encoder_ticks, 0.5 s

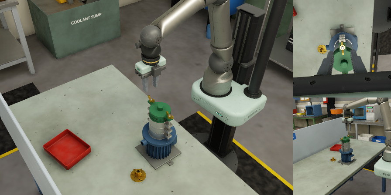R joints 15 9 17 97 -3 75 97, 492 1 338, 0 0 -100, -100 7 0, 36. Torso joints 461. Base. Camera 1121 710 1117, -49 -57 -66, -76 65 1
2216,2152,2240,3148,2016,2898,3152,36,461,0,0,2048

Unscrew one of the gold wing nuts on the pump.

2206,2162,2242,3187,2012,2851,3165,36,461,0,0,2048
